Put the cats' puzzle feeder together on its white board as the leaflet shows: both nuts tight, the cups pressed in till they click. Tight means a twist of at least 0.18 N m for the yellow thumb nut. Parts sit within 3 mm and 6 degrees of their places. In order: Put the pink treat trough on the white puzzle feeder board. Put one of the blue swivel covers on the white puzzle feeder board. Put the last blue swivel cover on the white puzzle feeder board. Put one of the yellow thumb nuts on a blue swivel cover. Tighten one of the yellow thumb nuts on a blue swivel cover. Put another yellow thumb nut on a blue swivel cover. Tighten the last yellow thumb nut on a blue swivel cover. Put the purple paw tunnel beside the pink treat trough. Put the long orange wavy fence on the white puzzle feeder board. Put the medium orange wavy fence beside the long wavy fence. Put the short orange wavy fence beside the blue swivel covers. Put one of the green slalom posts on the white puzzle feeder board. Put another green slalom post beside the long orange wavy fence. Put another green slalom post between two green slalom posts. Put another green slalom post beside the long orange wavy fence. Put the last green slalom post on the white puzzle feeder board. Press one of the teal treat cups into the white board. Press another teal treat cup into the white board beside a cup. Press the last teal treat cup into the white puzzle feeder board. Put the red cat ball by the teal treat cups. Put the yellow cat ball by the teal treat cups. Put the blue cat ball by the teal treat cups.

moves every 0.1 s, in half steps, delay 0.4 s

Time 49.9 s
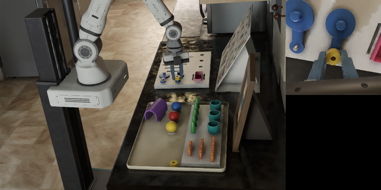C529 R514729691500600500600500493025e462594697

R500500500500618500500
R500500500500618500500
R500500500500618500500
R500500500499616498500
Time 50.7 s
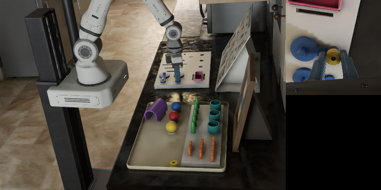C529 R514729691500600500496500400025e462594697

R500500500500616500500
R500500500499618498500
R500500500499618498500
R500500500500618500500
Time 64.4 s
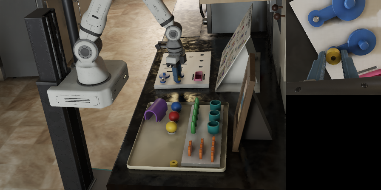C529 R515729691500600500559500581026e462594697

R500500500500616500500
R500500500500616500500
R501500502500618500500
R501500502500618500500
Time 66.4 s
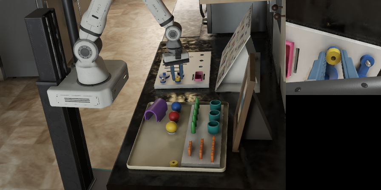C529 R514730691501600500400501501025e462594697

R499500498500616500500
R499500498500610500500
R499500498500572500500
R500500500500530500500
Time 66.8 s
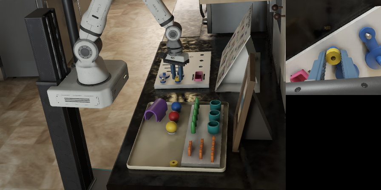C529 R515730691501600500425501566025e462594697

hold
hold
R500500500500494500515
R500500500500482500509
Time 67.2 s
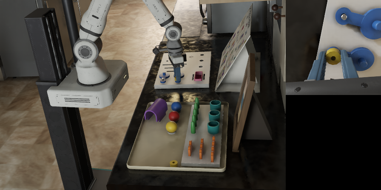C529 R515730691501600500486501599025e462594697

R500500500500448500500
R500500500500412500500
R499498498500392500500
R499498498500390500500
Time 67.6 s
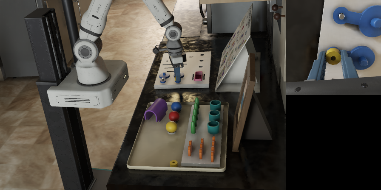C529 R515730691501600499486501599027e462594697

R500500500500390500500
R498500501500390500500
R500500500498388501500
R500500500498388501500
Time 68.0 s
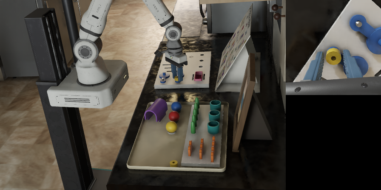C529 R515730691501600500439501580034e462594697

R500500500501388502500
R500500500501390502500
R500498500500390500500
R500500500500390500500
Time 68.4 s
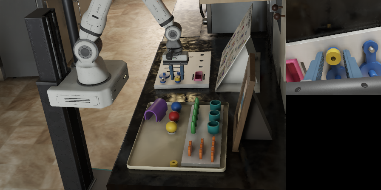C529 R514730691501600499401501515034e462594697

R498500501500388500500
R500500500500388500500
R500498500500390500500
R500500500500390500500
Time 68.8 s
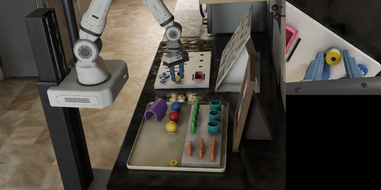C529 R515730691501600500425500434034e462594697

R500500500500390500500
R500500500498388501500
R500500500498388501500
R500500500500388500500
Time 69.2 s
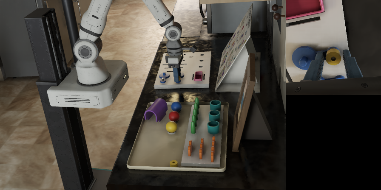C529 R514730691501600500484500401034e462594697

R500500500500390500500
R500498500500390500500
R498500501500390500500
R500500500500396500500
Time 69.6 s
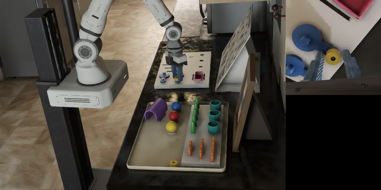C529 R515730691500600499558499418034e462595697

R499500498500432500500
R500498500500472500500
hold
R500500500
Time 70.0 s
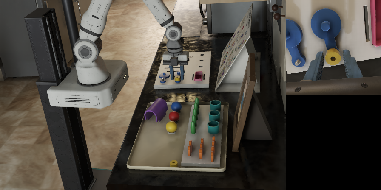C529 R514730691501600500600499491034e462594697

hold
R500500500500502500466
R500500500500506500500
R500500500500530500500
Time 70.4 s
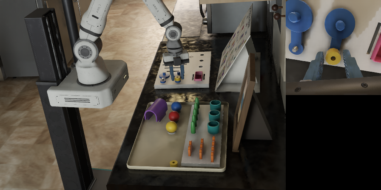C529 R515730691501600500599500512034e462594697

R500500500500570500500
R500500500500600500500
R500500500500612500500
R500500500500612500500
R500500500500612500500
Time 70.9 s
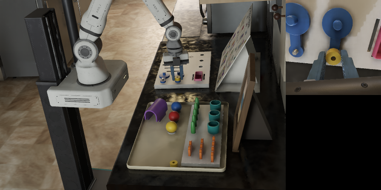C529 R514730691500600500600500498026e462594697

R500500500500612500500
R500500500500614500500
R500500500500614500500
R500500500500614500500
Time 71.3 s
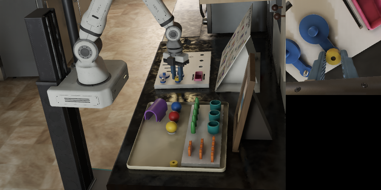C529 R514730691500600500571500429026e462595697

R500500500500612500500
R500500500500612500500
R500500500500612500500
R500500500500614500500
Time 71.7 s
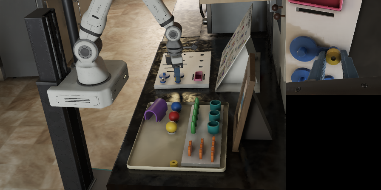C529 R514730691500600500489500401026e462595697

R500500500500614500500
R500500500500612500500
R500500500500612500500
R500500500500612500500
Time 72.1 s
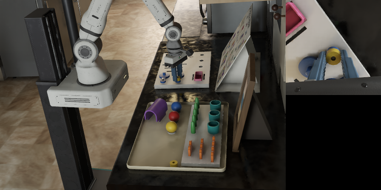C529 R514730691500600500429500430026e462595697

R500500500500614500500
R500500500500614500500
R500500500500598500500
R500500500500574500500
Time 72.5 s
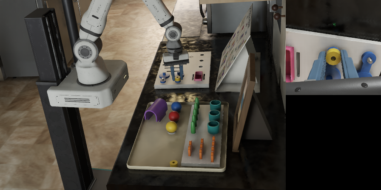C529 R514730691501600500401501511026e462595697

R500500500500546500500
R500500500500522500500
hold
hold
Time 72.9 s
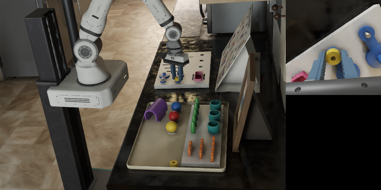C529 R514730691501600500429500570026e462595697

R500500500500534500500
R500500500500562500500
R500500500500552500500
hold
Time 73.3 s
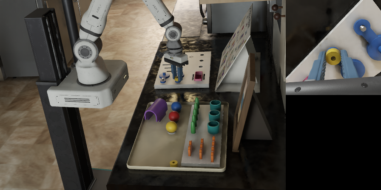C529 R514730691501600500436500577026e462595697

hold
hold
R500498500500516500500
R500498500500528500500
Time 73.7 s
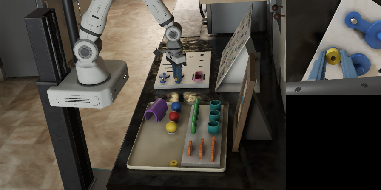C529 R515730691501600500460500592024e462595697

R500498500500524500500
hold
hold
hold
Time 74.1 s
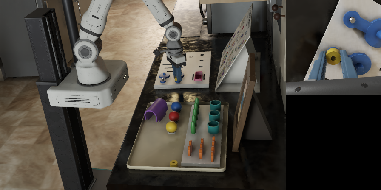C529 R515730691501600500466500594024e462595697

hold
R499498498500504500517
hold
hold
R500500500
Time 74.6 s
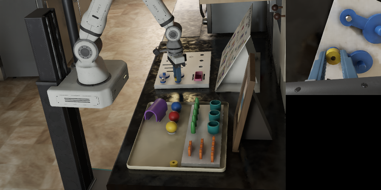C529 R515730691501600500472500596024e462595697

hold
hold
R497492500
R496478498
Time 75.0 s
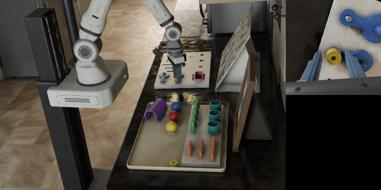C529 R515730691501600500473500596041e462594697

R495458484
R495436464498498501500
R493434435498490501500
R491450409500476500500
R490474390501462502500
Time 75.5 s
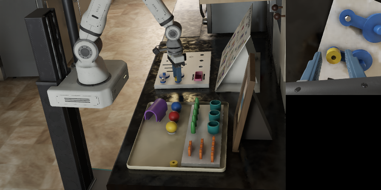C529 R514728691501600500473500596041e460594697

R491490382501452502500
R491500382500448500500
R488504381499446498500
R488506381498446501500
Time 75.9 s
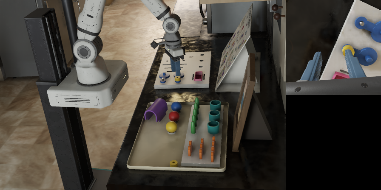C529 R513716679501600500466501594041e451590693

R490506380498444501500
R490506380498444501500
R488506378500446500500
R488506381500446500500
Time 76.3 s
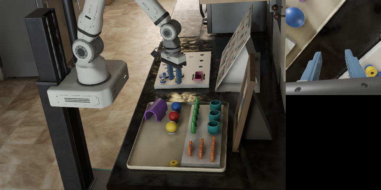C529 R511715655501600501436500577041e451591684

R490506380497446500500
R490506380497446500500
R490506380498446501500
R488506381500446500500
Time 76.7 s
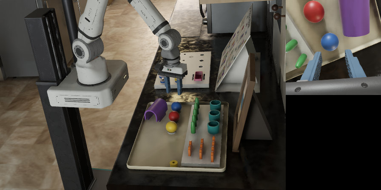C529 R508716631500600501412500548041e454595673

R489506383500446500500
R489504383499446498500
R490504380497446500500
R490506380497446500500
